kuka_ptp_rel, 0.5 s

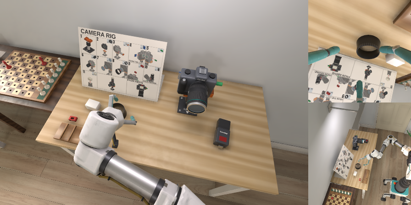R joints 86 44 -84 119 50 -75 -6, 701 -91 119, 57 14 -81, 4 98 20, 100, tips 0 -56 200, 49 28 199, -49 28 199. Torso joints 244. Base. Camera 392 -295 767, 52 9 -85, 21 -98 2

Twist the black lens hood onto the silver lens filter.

PTP_REL {A1 6.79, A2 -16.31, A3 -5.39, A4 -20.07, A5 13.73, A6 -8.23, A7 -22.74}
GRIP(99.7)
